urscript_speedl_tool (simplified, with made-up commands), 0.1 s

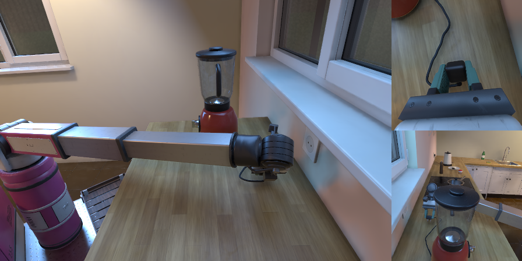R 187 440 556, 7 76 64, 99 -1 -10, 35. Camera 490, -3 46 89, 100 6 0

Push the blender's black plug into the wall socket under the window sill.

speedl(in_tool([0.072, 0.016, -0.050, -0.56, 0.24, 0.18]), a=5)
rq_move(187)
